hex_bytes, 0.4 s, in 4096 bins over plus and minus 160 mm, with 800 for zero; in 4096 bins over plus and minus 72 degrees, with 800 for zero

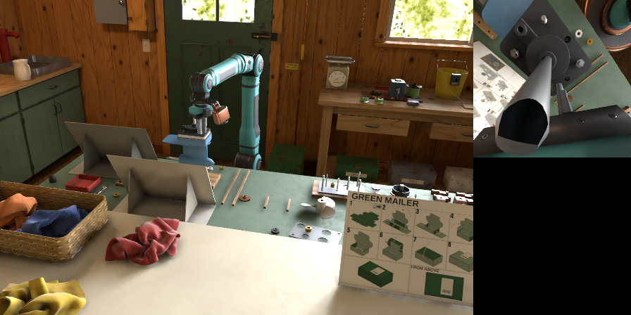R -146 683 1797, 0 100 0, 69 0 73, 17. Base. Camera 967, 1 41 91, 100 -2 0

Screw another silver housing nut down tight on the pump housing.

80982C7F88038003C0D82800800800
